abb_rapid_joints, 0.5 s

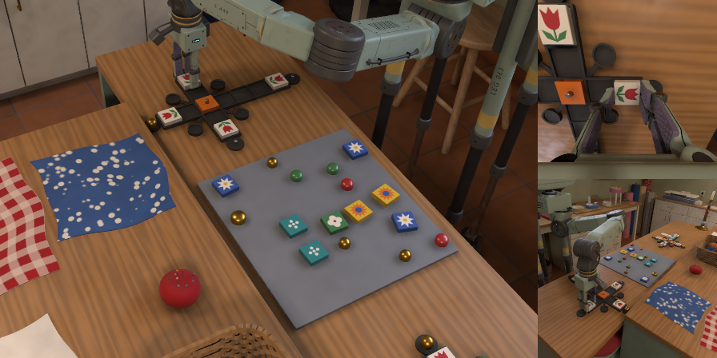R joints -5 107 90 94 73 88 -73, 614 -365 33, 0 -1 -100, -26 -96 1, 39. Torso joints 553. Camera 1446 625 1054, -52 -45 -73, -70 72 5
MoveAbsJ [-5.1,107.3,90.4,93.9,72.7,88.1,-73.2], vmax, fine, tool0;
g_MoveTo 38.9;
Set_torso [552.7];

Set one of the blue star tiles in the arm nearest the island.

MoveAbsJ [-5.2,107.1,90.6,94.2,72.9,87.9,-73.3], vmax, fine, tool0;
g_MoveTo 53.9;
